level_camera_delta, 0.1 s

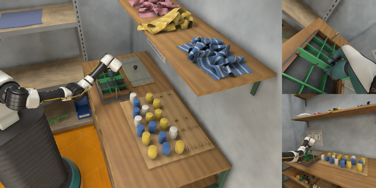R -219 1023 1375, -3 100 9, -34 -10 94, 0, tips 15 38 124, 23 50 126, 5 51 123, -10 40 60, -20 39 54. Base. Camera 1116, 0 65 76, 100 0 0

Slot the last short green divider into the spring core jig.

R499504500500500500500t506537479i495480490m500486492r500500500l501500500 B500500500
